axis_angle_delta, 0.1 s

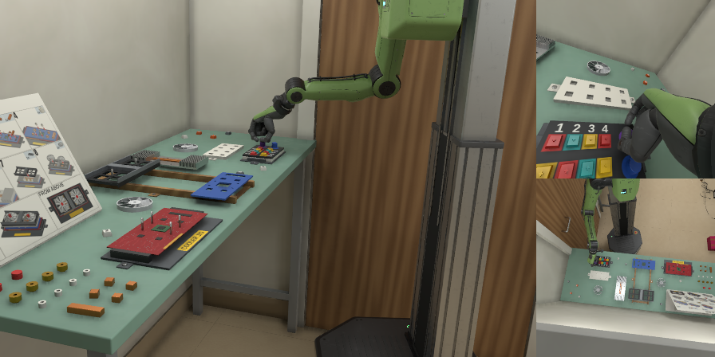R 448 -352 32, 13 11 -99, 73 -68 2, 0, tips 18 38 104, 19 58 108, 7 44 69, -10 41 60. Base. Camera 421 1507 454, 0 -96 -28, -100 -1 3

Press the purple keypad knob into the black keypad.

position: -0.1 -0.1 -0.3; rotation: 0.63 0.77 -0.11 0.3; gripper: 1.5; thumb: -0.1 -1.4 0.4; index: -0.2 0.8 0.0; middle: -0.1 0.0 0.4; ring: 0.0 -0.1 0.5
base: 0.0 0.0 0.0
